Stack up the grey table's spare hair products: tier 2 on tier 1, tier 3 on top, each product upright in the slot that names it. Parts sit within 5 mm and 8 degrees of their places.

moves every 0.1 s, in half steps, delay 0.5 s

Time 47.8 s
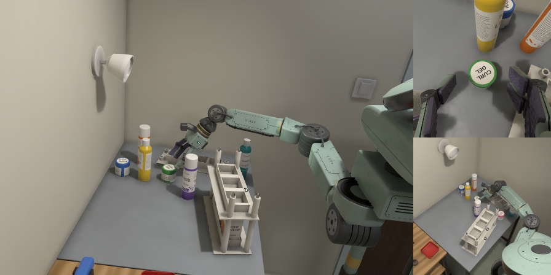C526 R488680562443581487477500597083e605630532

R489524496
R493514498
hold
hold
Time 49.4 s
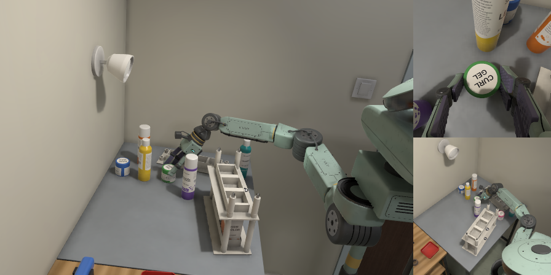C526 R483689561443581486477501597056e601636533

R502430499500514500500
R505402493500524500500
R511394488500534500500
R517388483500538500500
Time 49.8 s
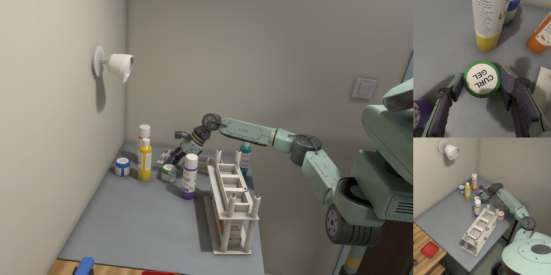C526 R483689561443581486477501597056e601644534

R522386476500540500500
R528392468498540501500
R533396459498540501500
R543410448500538500500e537444479
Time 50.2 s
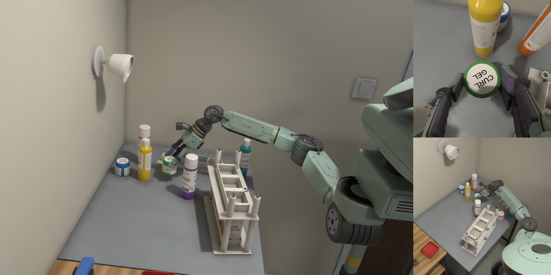C526 R484674560442581493489501599056e604635533

R549420437500540500500e532474489
R557438428500540500500e529498497
R564456420499540498500e526502499
R570480412499540498500e523508502
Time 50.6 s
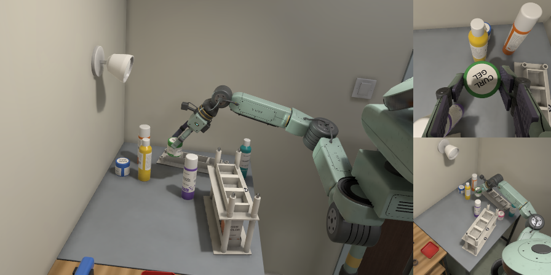C526 R489651555442581510518500598056e612617529

R571496411497542500500e521498498
R574508414497540500500e513502500
R580508415499540498500e510494497
R581508419499540498500e505486493
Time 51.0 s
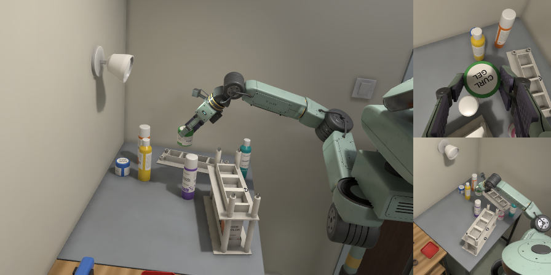C526 R499636541447581526544500590056e619613528

R582510418499542498500e496484493
R581516419499540498500e483492499
R575524424499538498500e476492499
R556534442497530497500e471500503
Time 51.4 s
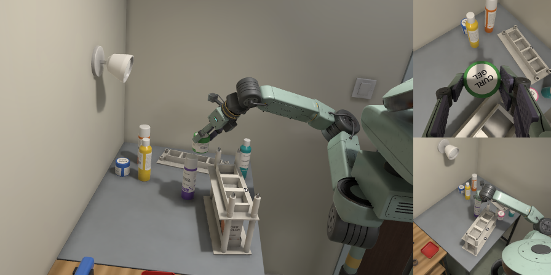C526 R515635523456581540568500573056e623613527

R539536459497524497500e473504505
R517524480
R506508495
hold
